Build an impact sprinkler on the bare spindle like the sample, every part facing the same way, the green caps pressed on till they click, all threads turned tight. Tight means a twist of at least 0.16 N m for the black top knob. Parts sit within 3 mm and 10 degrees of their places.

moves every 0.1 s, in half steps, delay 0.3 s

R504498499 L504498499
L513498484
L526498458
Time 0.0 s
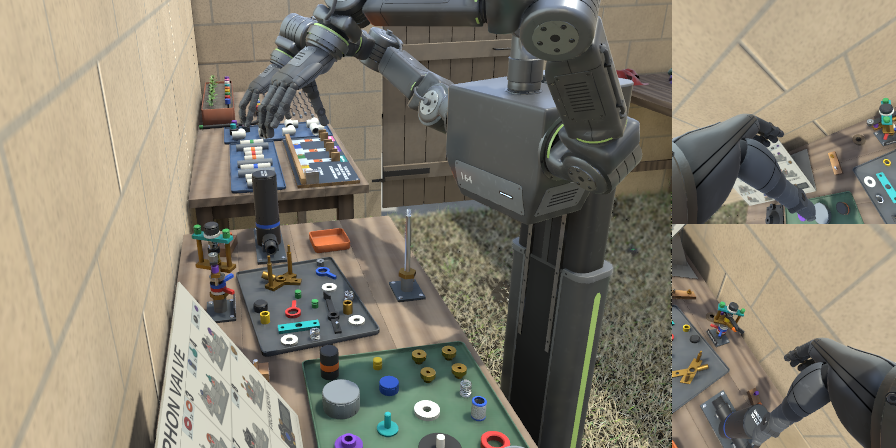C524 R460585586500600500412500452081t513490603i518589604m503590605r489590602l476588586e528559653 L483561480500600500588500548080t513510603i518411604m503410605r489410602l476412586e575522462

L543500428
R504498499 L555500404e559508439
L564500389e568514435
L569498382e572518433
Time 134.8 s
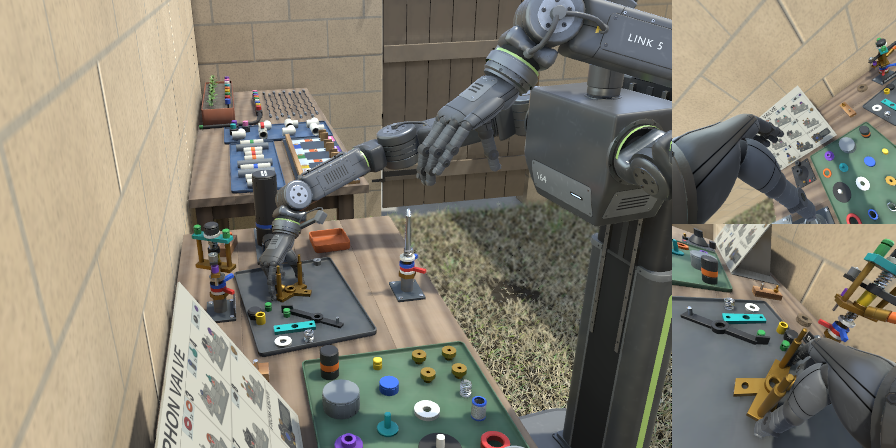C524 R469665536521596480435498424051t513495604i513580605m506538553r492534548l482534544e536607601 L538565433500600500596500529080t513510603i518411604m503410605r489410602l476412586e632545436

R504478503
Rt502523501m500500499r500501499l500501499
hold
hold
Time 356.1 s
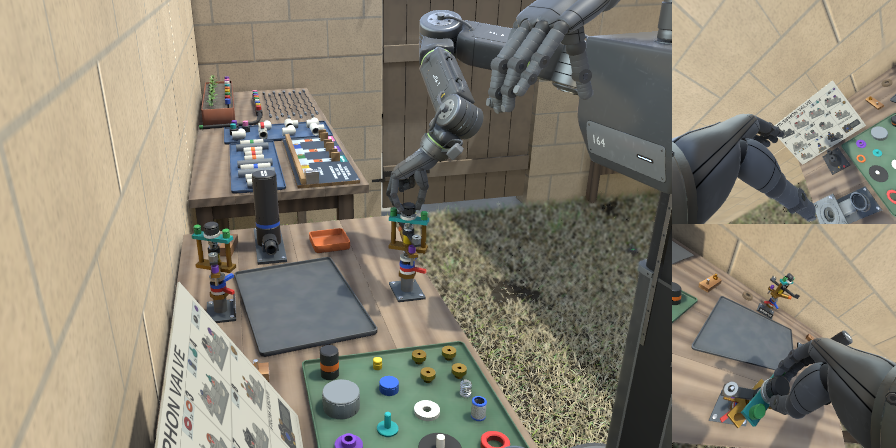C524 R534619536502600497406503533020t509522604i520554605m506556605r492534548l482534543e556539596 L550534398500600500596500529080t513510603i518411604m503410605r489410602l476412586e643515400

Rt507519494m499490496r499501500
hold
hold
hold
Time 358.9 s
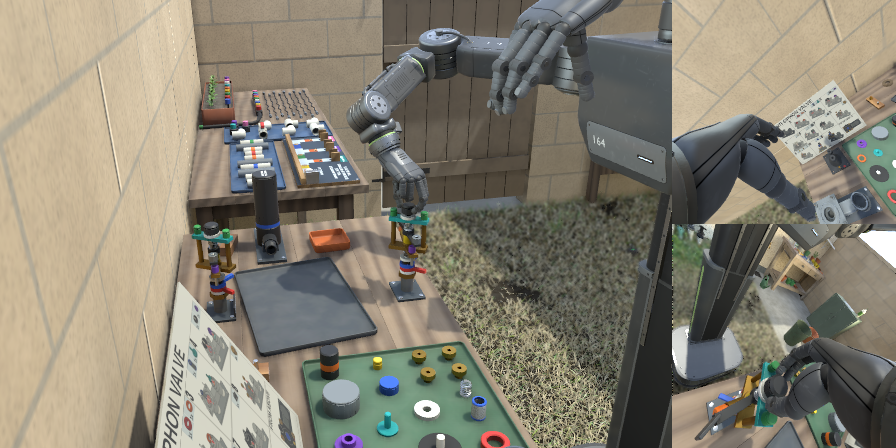C524 R534619536500600499584499446029t513518605i520560605m506560605r491534556l482534549e556553601 L550535397500600500596500529080t513510603i518411604m503410605r489410602l476412586e644515400

R498494510504448503500
Rl501499500
hold
hold
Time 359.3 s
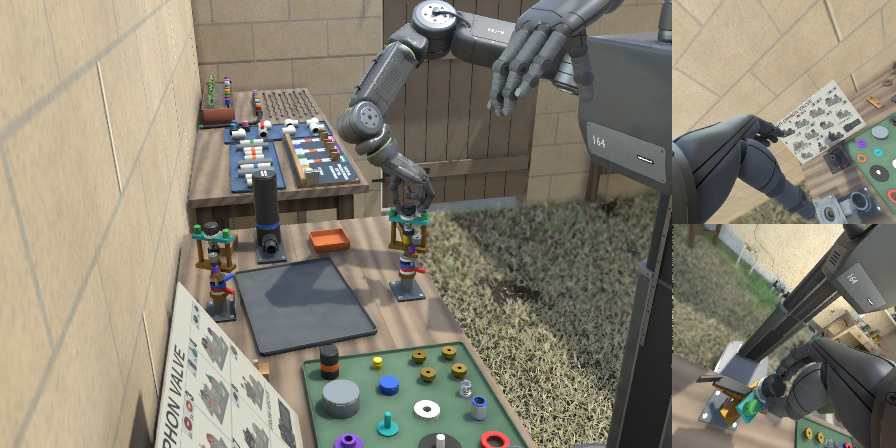C524 R534619535501600498600499497030t513518605i520560605m506560605r491534556l482534550e551540584 L550535397500600500596500529080t513510603i518411604m503410605r489410602l476412586e644515400

hold
hold
hold
Rt500506500i500495500m500495500
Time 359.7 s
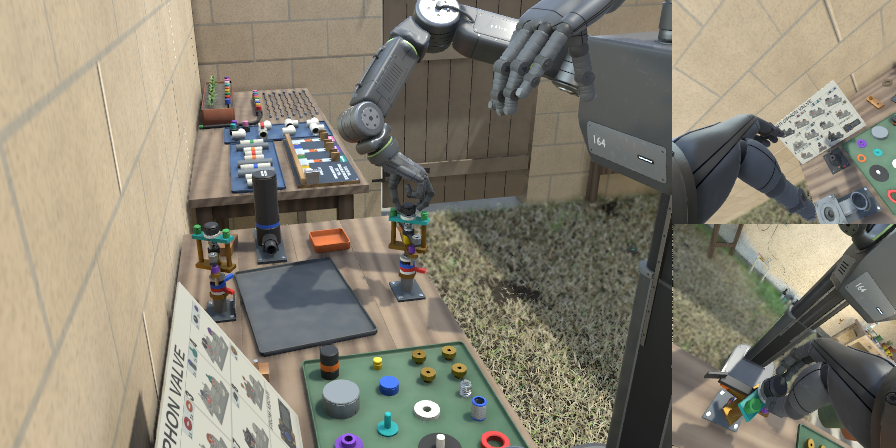C524 R534619536500600499600500503029t513518605i520560605m506560605r491534556l482533550e551536580 L550534397500600500596500529080t513510603i518411604m503410605r489410602l476412586e644515399

hold
Rt500506500i500495500m500495500
Rt500501500i500499500m500495500
Rt500506498i500497499m500498499
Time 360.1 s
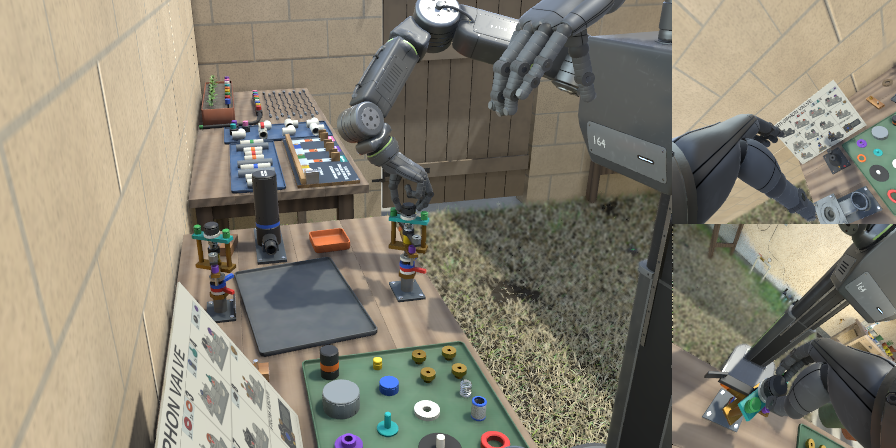C524 R534619536500600500600500503024t513521605i520557606m506557605r491534556l482533550e551535580 L550535397500600500596500529080t513510603i518411604m503410605r489410602l476412586e644515399

Rt501513496i499493498m499495498r500500498l500501499
Rt501515496l500500498
Ri499493498r500500497
R502500500500514500500m500495498l501500498
R504500501500542500500m500494498r500500498l501501498e503526541
R504500499500578500500t502514496i499492498r500500498e512548583
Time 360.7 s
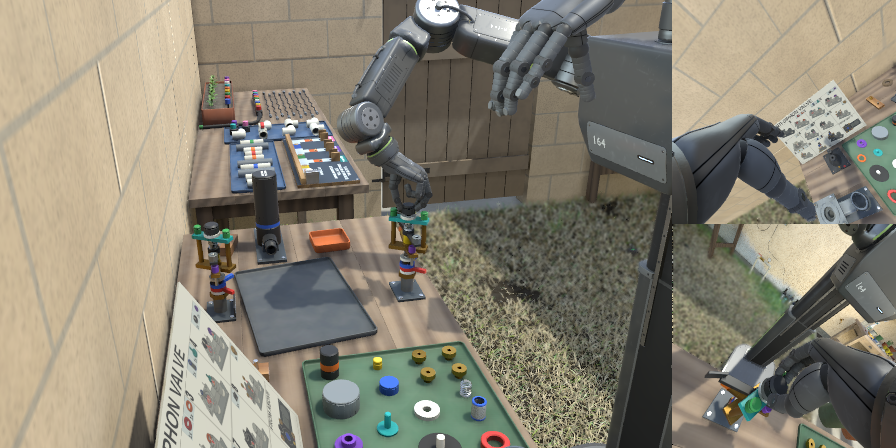C524 R534619536500600500600500503021t513522604i520556605m505555605r492533554l482533548e551536580 L550535397500600500596500529080t513510603i518411604m503410605r489410602l476412586e644515399

R504500501500612500500r500500498l500500498e527574624
R502500500500634500500t502517495m500495498r500500498l500500498e545586642
R502500500500648500500t502519494i498492497r500500498
R500500500500652500500t502520494i498492498m500495498r500500498l500500498e570550624
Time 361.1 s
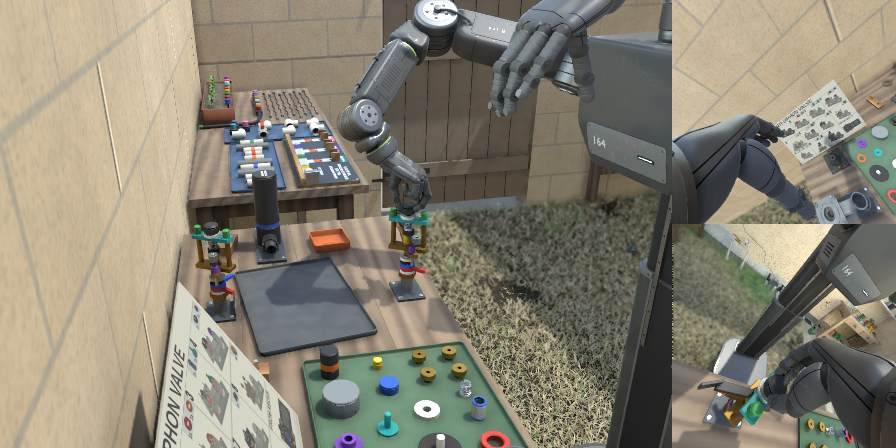C524 R534619536500600500597500477020t513522605i520555605m505554605r492533552l483534546e552538585 L550535397500600500596500529080t513510603i518411604m503410605r489410602l476412586e644515400

R500500500498654500500t503519494r500501498l500501498
R500498498498650500500i499491498m500493498e570520587
R500498498496640499500
R501500496496630499500e546516549
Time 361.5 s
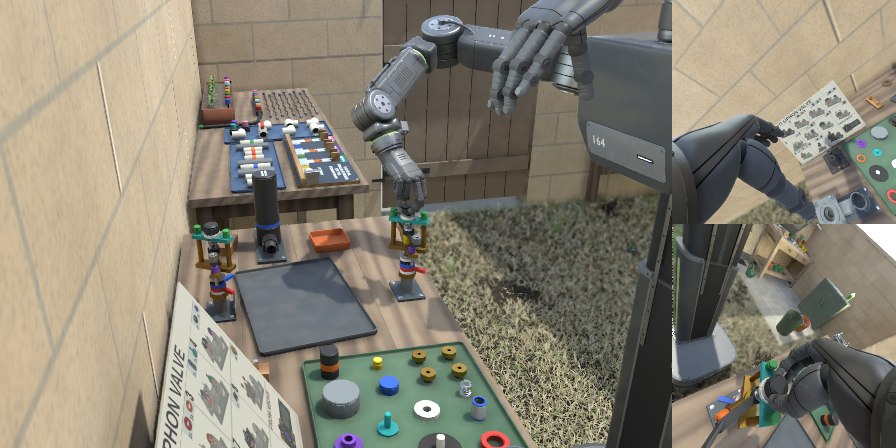C524 R534619536500600502542502409020t511523604i520556605m505555605r492534549l482534544e563550611 L550534398500600500596500529080t513510603i518411604m503410605r489410602l476412586e644515399

R501500496496624501500t504518495m500493497r500501499l500501500e533526534
R500500498498622502500
R500500498497628504500
R498500498497638504500
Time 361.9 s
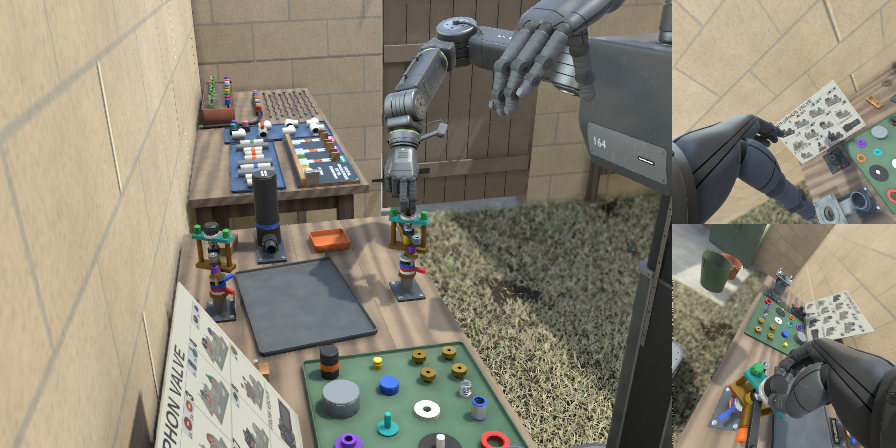C524 R534619536501600502476502403020t512523604i521555605m505554605r492534548l482535543e570551619 L550534397500600500596500529080t513510603i518411604m503410605r489410602l476412586e643515400

R498498498497646506500
R498498498499652506500e423492418
R499500496499646504500e408436377
R499500496501636504500e411378345
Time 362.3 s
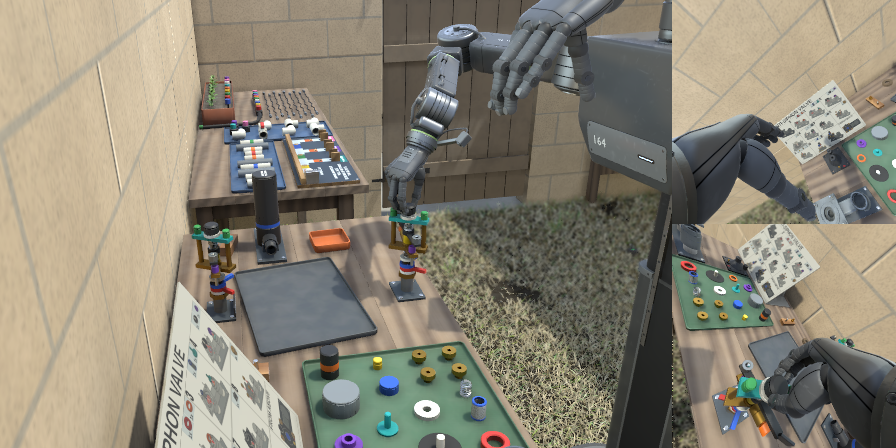C524 R534619536503600501418503443020t511522604i521555605m505554604r492535547l482535543e572555621 L550534397500600500596500529080t513510603i518411604m503410605r489410602l476412586e643515400

R498498500503624505500t507519494r499501499e432352326
R497496504505614505500e458366332
R497496504506604503500e477402352
R498496502504576503500t509519494i498492497e489440397
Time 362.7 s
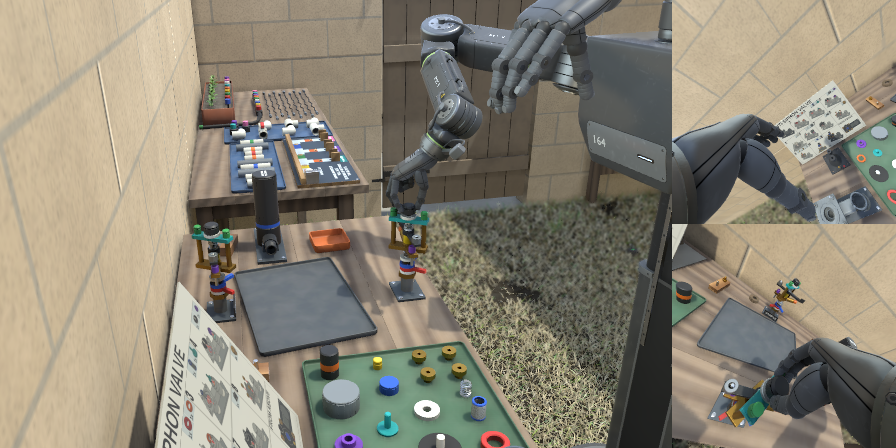C524 R534619536503600498402503518020t509522604i520554605m505555604r492535547l482535543e559548605 L550534398500600500596500529080t513510603i518411604m503410605r489410602l476412586e643514400

R498498502504544503500
hold
hold
hold
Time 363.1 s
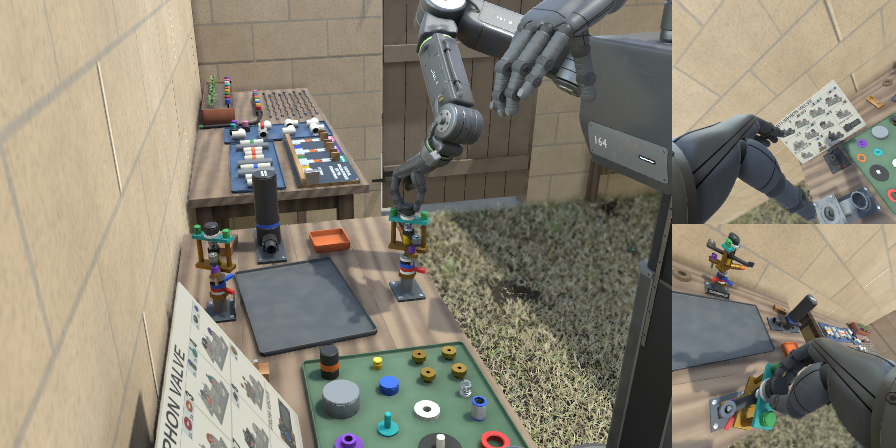C524 R534619536501600499424501565020t510522604i520555605m505555605r491536547l482536543e554530583 L550535397500600500596500529080t513510603i518411604m503410605r489410602l476412586e643515400

hold
R496498499t504512497i499494499m500496499e501492494
R496496499500494500500t501502500i500499500m500499500e506482491
R496496499500470500500t500499500i500501500m500501500e513472498
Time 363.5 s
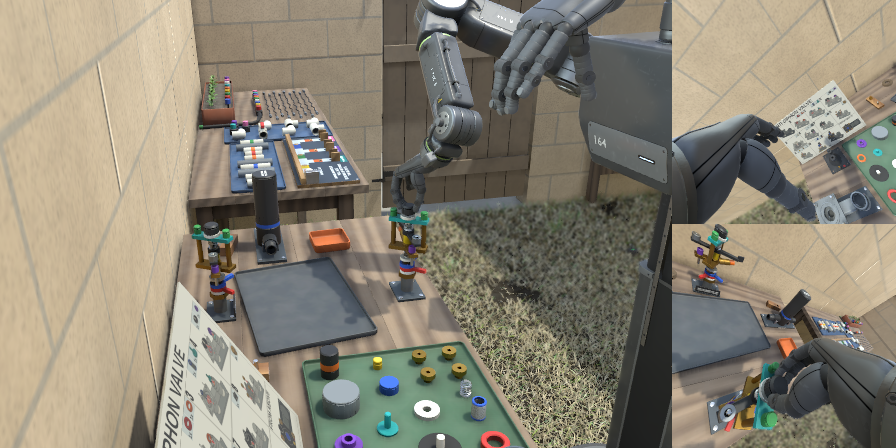C524 R534619536500600500427500568020t512522604i520555605m505554605r491536547l482536543e553529579 L550534397500600500596500529080t513510603i518411604m503410605r489410602l476412586e643515400

R496496499500440500500t500499500i500502500m500502500
R498498500500404500500t501499500i500503500m500502500e520500570
R502500500498376500500t501499500i500503500m500502500e530546635
R504500501498358500500m500502500e546592682
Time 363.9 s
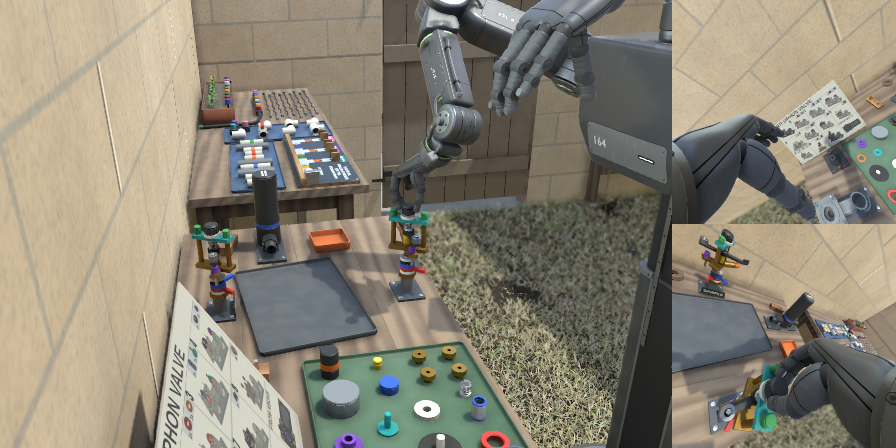C524 R533619536501600500422501562024t511519605i520556605m505556605r491536547l482536543e554527579 L550535397500600500596500529080t513510603i518411604m503410605r489410602l476412586e643515400

R506500503498350502500e567620692
R503498507497348504500e581624668
R501498506497350506500m500501500r500500501l500500501e578598625
R499496504497360506500m500501500r500499503l500498502
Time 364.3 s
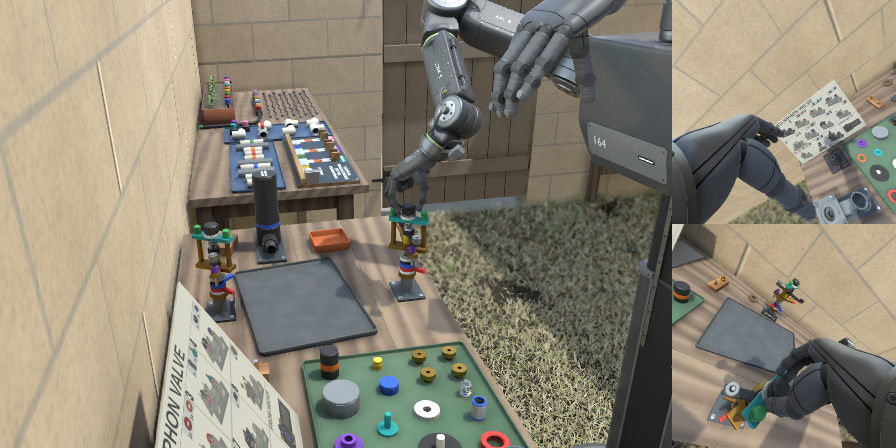C524 R534619535503600500401503489028t512518605i520559605m505558605r491536547l482536543e561536603 L550535397500600500596500529080t513510603i518411604m503410605r489410602l476412586e644515400

R500496502495374505500i500501500m500501500r500498506l501498505e534522538
R498494500495384503500m500501500r500500504l500499503e512522514
R496494497494388501500r500500502l501498503e496540501
R498496498494386501500r500500502l501499502e483550491
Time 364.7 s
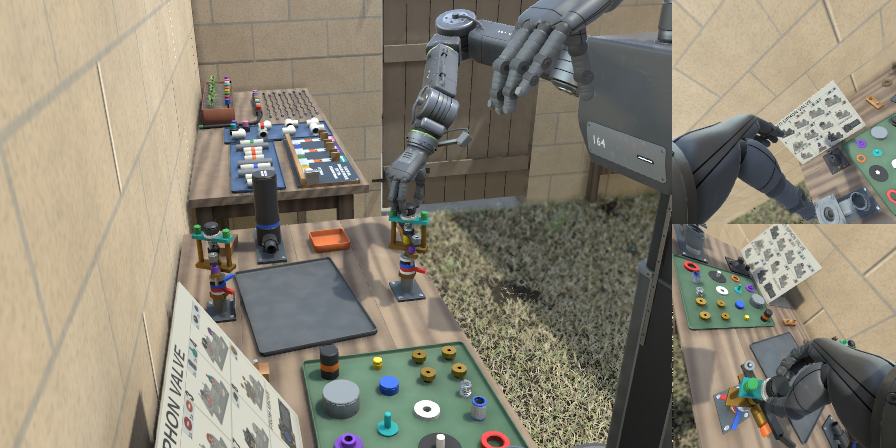C524 R534619536502600502432503427029t512518605i520559605m505559605r491535549l481534544e570547618 L550534398500600500596500529080t513510603i518411604m503410605r489410602l476412586e643515400

R502496498494376501500l501499502
R504496499494364499500
R506496499494352499500r500500502l500500501e434518426
R507496497496348499500t500501500e426508408
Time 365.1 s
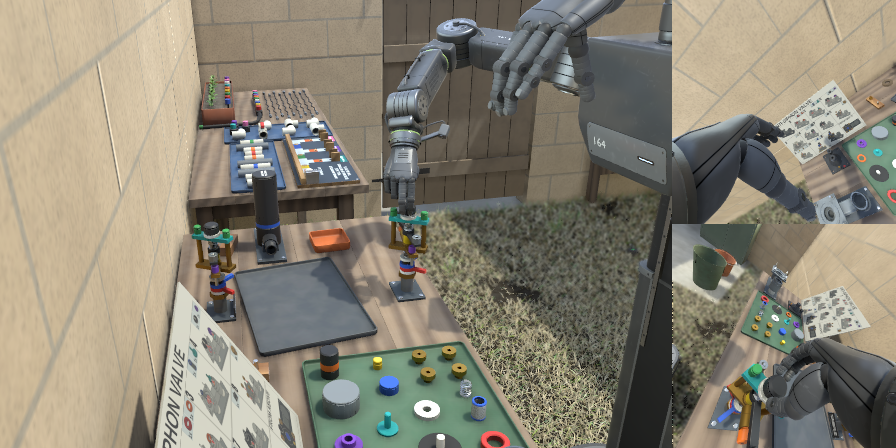C524 R533619536500600502488502401029t512518605i520560605m505560605r491534553l482532548e571552620 L550535397500600500596500529080t513510603i518411604m503410605r489410602l476412586e643515400

R507496497496348499500l500500501e427482392
R507498497498350500500e429446372
R504498501500360500500e440400352
R501496504500378500500e458380345
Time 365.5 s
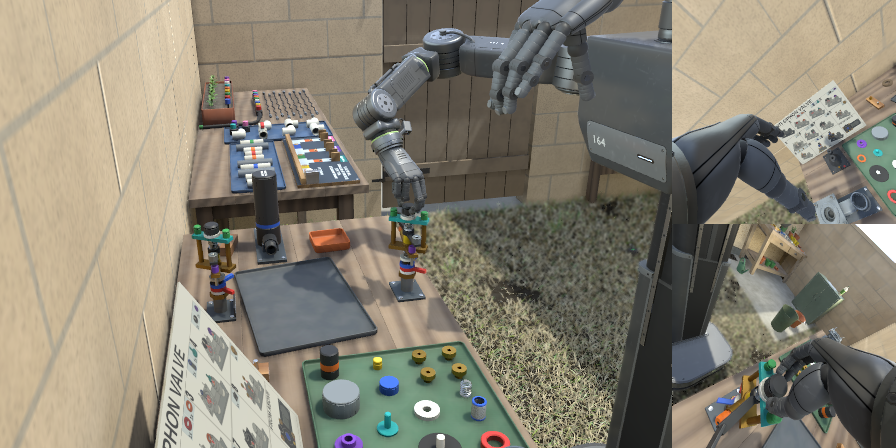C524 R534619536500600500563500423029t512518605i520560605m505560605r491534555l482532549e562556610 L550534397500600500596500529080t513510603i518411604m503410605r489410602l476412586e644514400

R499496506502410500500e478396368
R499496508504448503500t500501499
R499496508504476503500
hold
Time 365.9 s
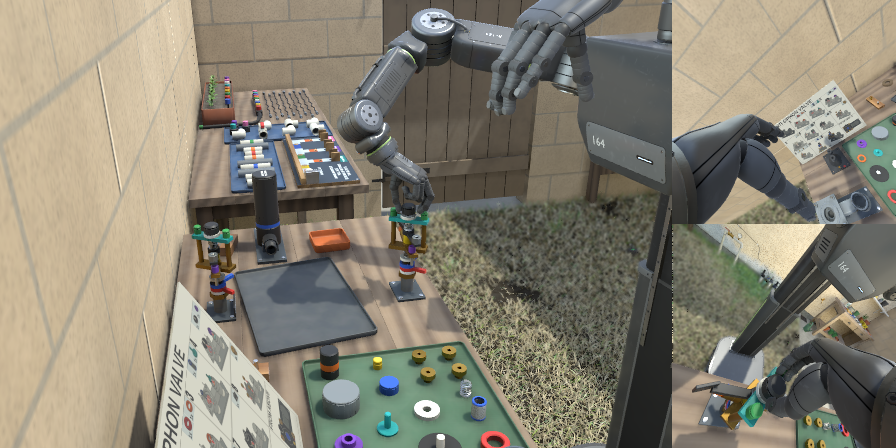C524 R534619535501600498599499487030t513518605i520560605m505560605r491534555l482532550e552544590 L549535397500600500596500529080t513510603i518411604m503410605r489410602l476412586e644515400

hold
hold
hold
hold
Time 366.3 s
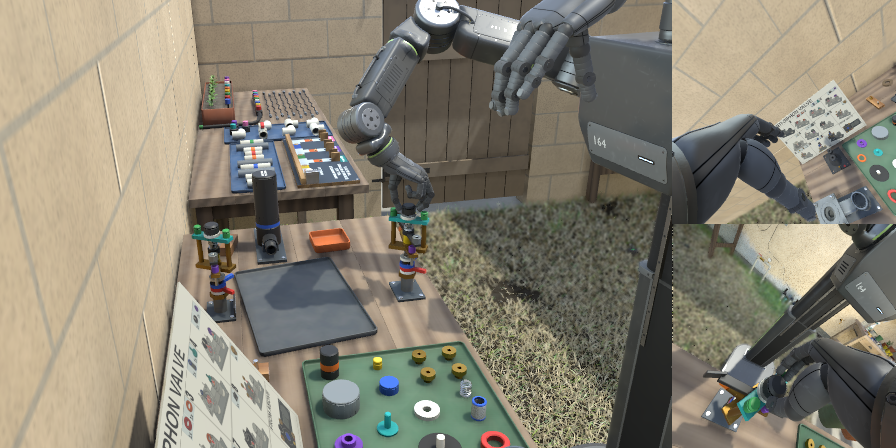C524 R534619536500600499600500503029t513519604i520560605m505560605r491534555l482532550e551536580 L550535397500600500596500529080t513510603i518411604m503410605r489410602l476412586e644515400

Rt500504500i500496500m500496500
hold
Ri500496500m500496500
Rt500498500i501500500m500496500
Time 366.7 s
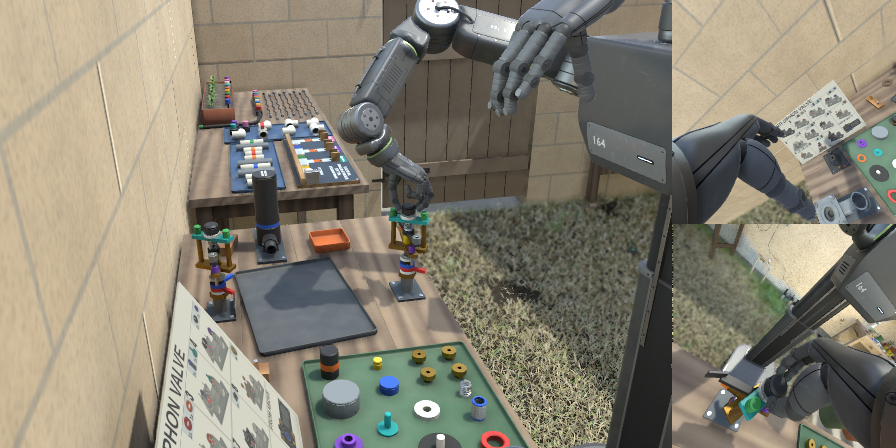C524 R534619536500600500600500503029t513519604i520560605m505560605r491534555l482532550e551536580 L550535397500600500596500529080t513510603i518411604m503410605r489410602l476412586e644515400

Rt500501500i500499500m501500500
Rt501508499i500496499m500497499r500500499l500501499
Rt501513497i499493498m500495498r500500498l501500498
Rt501510498i499495499
R502500502500516500500t501511497i499494499r500500498l501501498
R504500501500542500500m500495498r500500498l501500498e505524543
R504500501500578500500t501512497i499492498m500493498r500500498e514546586
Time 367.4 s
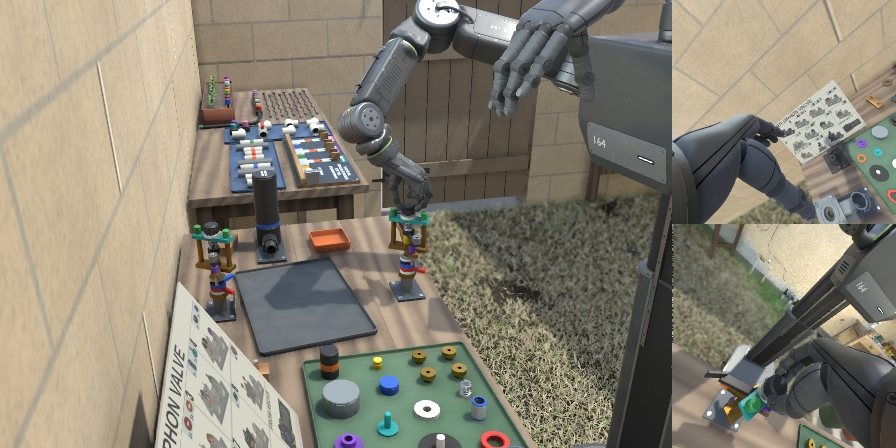C524 R534619536500600500600500503021t513522604i520557605m505555605r491534554l482533549e551536580 L550535397500600500596500529080t513510603i518411604m503410605r489410602l476412586e644515400

R504500501500612500500t501513497r500500498l500500498e528570622
R502500502500634500500t502515496r500500498l500500498e545578640
R502498502498648500500t502517495i499492498r500500498e561566638
R500500502498652500500t503518495m499494498r500501498l500501498e570548624
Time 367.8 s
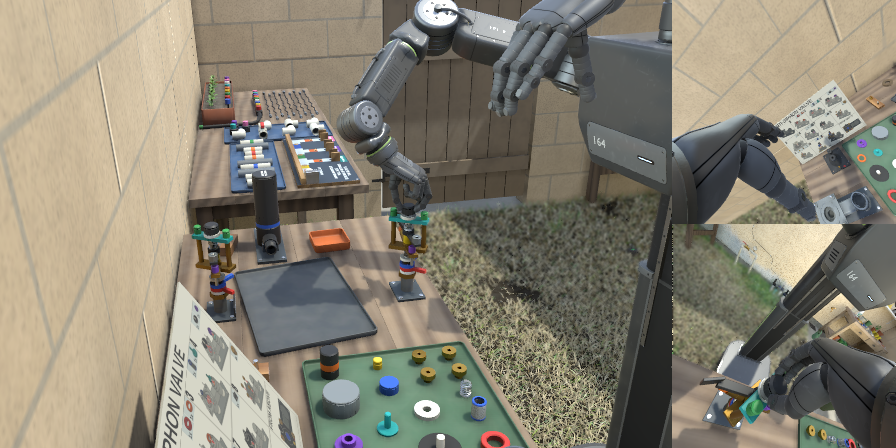C524 R534619536500600500599500485021t512522604i520556605m505554605r491534552l483533547e552539585 L550535397500600500596500529080t513510603i518411604m503410605r489410602l476412586e644515400

R500500500498654500500t504518495m499493497r500501498
R500498498498648500500r500501498e568522587
R500500498498638500500t505517495l500501499
R500500498496626501500e546510549
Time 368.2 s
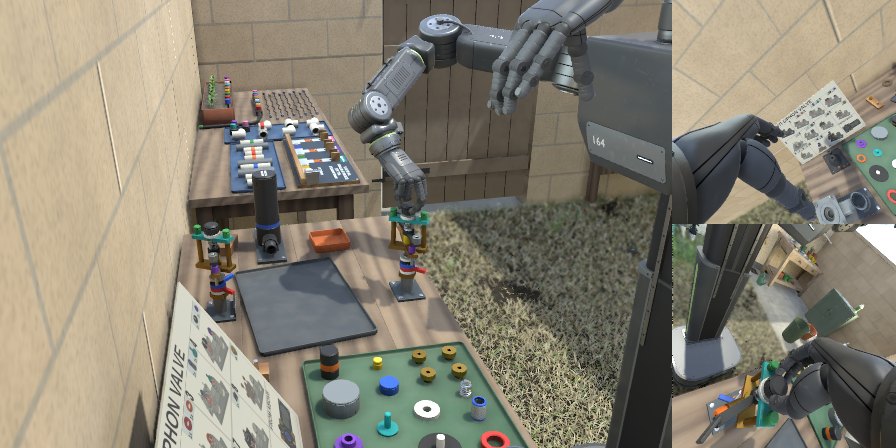C524 R534619536500600501560501420020t510522604i520555605m505554605r492534549l482533545e560549607 L550534397500600500596500529080t513510603i518411604m503410605r489410602l476412586e644515400

R502500498496620501500e535522534
R502500498498620502500
R500500498498626502500
R498498498497636504500
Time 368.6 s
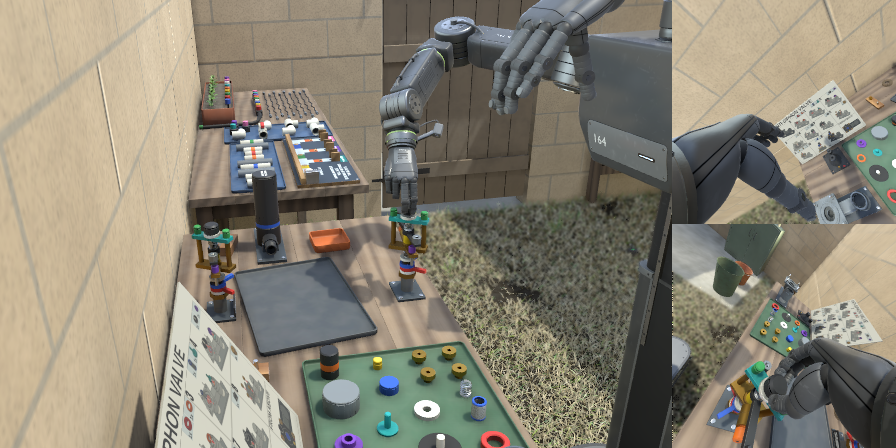C524 R533619536501600502485502401020t512522604i520555605m505554604r492535548l482535543e570551619 L550534397500600500596500529080t513510603i518411604m503410605r489410602l476412586e644514399

R498498498497646504500
R498498498499652506500e426502422
R499500494499648504500e407446379
R499500494501638504500e409384344
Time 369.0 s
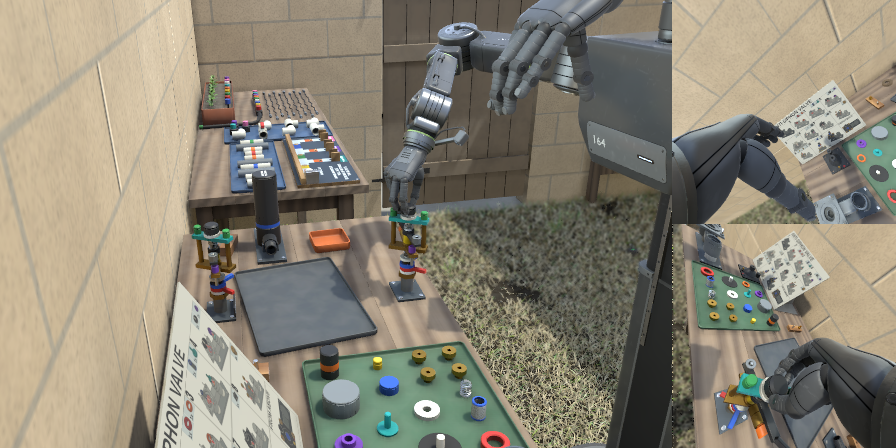C524 R534619536502600501426503433020t511522604i520555605m505554604r492535548l482535543e572554621 L550534398500600500596500529080t513510603i518411604m503410605r489410602l476412586e643515400

R498498500503628505500e429350323
R498496502505616505500t509518495i498492498r500501499e454362328
R497496504505606505500e475398348
R498496502506576503500
